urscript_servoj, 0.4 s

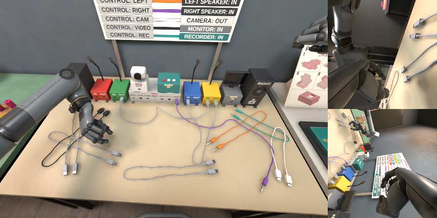R joints 36 135 -55 115 24 38 35, 529 -396 393, 72 -2 -69, 27 93 26, 9, tips 17 28 108, 25 64 109, 6 44 75, -13 40 67. L joints 28 57 -27 92 130 -114 -145, 413 216 99, -15 -72 -67, 97 4 -26, 11, tips 17 -27 124, 25 -65 124, 6 -44 75, -13 -40 66. Torso joints 630. Base. Head 0 50. Camera 127 0 600, 64 0 -77, 0 -100 0
servoj([0.6254, 2.3518, -0.9682, 2.0095, 0.4184, 0.6664, 0.6140]) # right
rq_move(231) # right
set_thumb([0.017, 0.028, 0.108]) # right
set_index([0.025, 0.064, 0.109]) # right
set_middle([0.006, 0.044, 0.075]) # right
set_ring([-0.013, 0.040, 0.067]) # right
servoj([0.4913, 0.9925, -0.4796, 1.6070, 2.2628, -1.9961, -2.5310]) # left
rq_move(225) # left
set_thumb([0.017, -0.027, 0.124]) # left
set_index([0.025, -0.065, 0.124]) # left
set_middle([0.006, -0.044, 0.075]) # left
set_ring([-0.013, -0.040, 0.066]) # left
set_torso([0.630])
set_base([0.000, 0.000, 0.0000])
set_head([-0.0007, 0.8743])

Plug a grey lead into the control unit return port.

servoj([0.6262, 2.3520, -0.9690, 2.0103, 0.4189, 0.6664, 0.6135]) # right
set_ring([-0.013, 0.041, 0.066]) # right
servoj([0.5735, 1.0207, -0.7163, 1.5849, 2.2429, -1.9710, -2.7134]) # left
set_thumb([0.016, -0.027, 0.124]) # left
set_base([0.000, 0.000, -0.0003])
